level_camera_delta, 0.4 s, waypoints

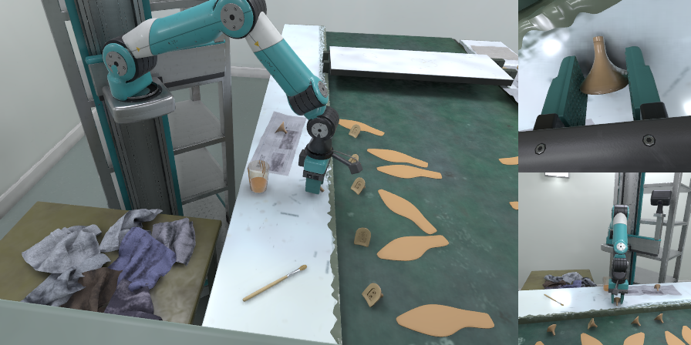R 159 616 759, 0 100 0, -36 0 -93, 35. Camera 637, 1 61 79, 100 -1 0

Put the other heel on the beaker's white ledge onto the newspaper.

R498490502501501501499
